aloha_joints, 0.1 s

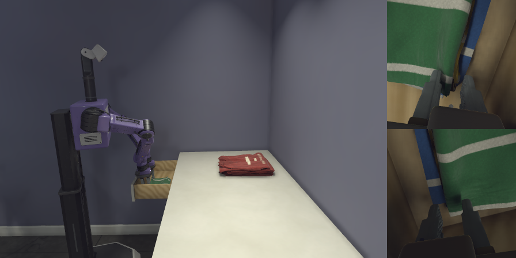R joints 78 -12 44 84 -94 -59 54, 330 62 723, 13 -4 -99, 95 -28 14, 28. L joints 46 54 84 107 -121 -65 -19, 374 209 724, 14 -4 -99, -95 28 -14, 28. Torso joints 831. Base. Camera 242 -1584 1456, 25 95 -21, 97 -26 -3
[0.803, 0.948, 1.468, 1.869, -2.110, -1.141, -0.334, 0.29, 1.356, -0.211, 0.762, 1.465, -1.640, -1.033, 0.939, 0.30, 0.831, 0.000, 0.000, 0.000]

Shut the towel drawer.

[0.817, 0.955, 1.466, 1.877, -2.029, -1.182, -0.356, 0.29, 1.357, -0.198, 0.779, 1.479, -1.607, -1.020, 0.904, 0.30, 0.831, 0.000, 0.000, 0.000]
